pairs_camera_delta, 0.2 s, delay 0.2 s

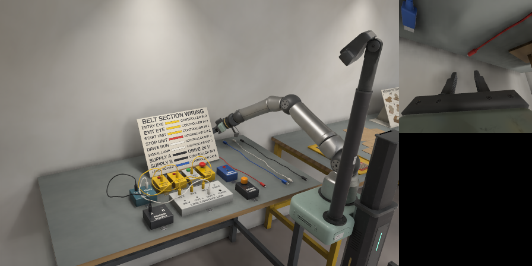R 58 1 2030, -78 44 45, -30 37 -88, 40. Base. Camera 882, 3 -92 -39

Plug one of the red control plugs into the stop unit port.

position x=-33 y=+37 z=+3 rotation rx=+0.9 ry=-1.1 rz=+2.5 | base forward=+0 left=+0 turn_left=+0.0
